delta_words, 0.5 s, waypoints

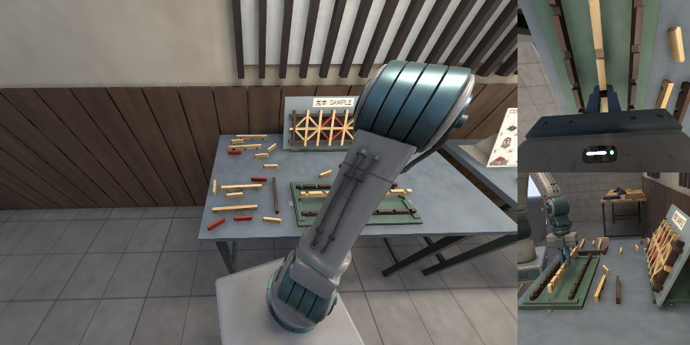R 378 551 414, 0 100 0, -3 0 100, 11. Base. Camera 622, 0 73 69, 100 0 0

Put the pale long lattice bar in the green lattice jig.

R down 14 away 1 tipaway 0 close 11
